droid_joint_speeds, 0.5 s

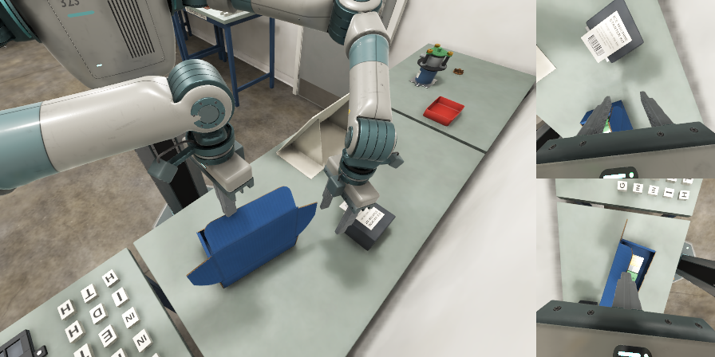R joints 87 11 -87 92 -94 92 -19, 589 35 295, 1 0 -100, -99 -16 -1, 0. L joints 85 39 -102 80 -88 72 -61, 684 270 172, 0 -7 -100, 98 -22 1, 68. Torso joints 907. Base. Camera 857 -40 723, -53 34 -78, 55 84 -1

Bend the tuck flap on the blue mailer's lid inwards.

[-0.12, 0.01, -0.08, 0.05, -0.13, -0.10, 0.05, 1.00, 0.01, 0.02, 0.00, 0.04, -0.01, 0.00, 0.03, 0.47, 0.001, 0.001, 0.000, 0.000]
